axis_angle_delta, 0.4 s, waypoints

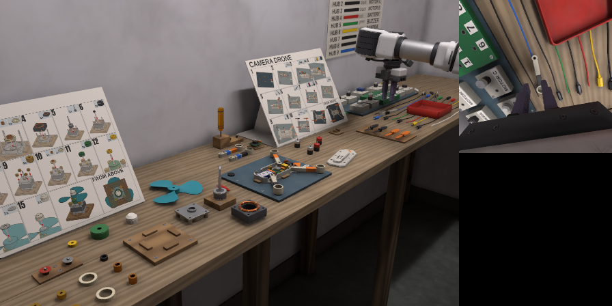R 679 -309 68, -1 1 -100, -98 18 1, 23. Base. Camera -83 1383 504, 65 -67 -36, -71 -70 0

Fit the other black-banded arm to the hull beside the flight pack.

position: 0.2 -0.8 -1.6; rotation: -0.63 -0.63 -0.45 0.5
base: 0.0 0.0 0.0
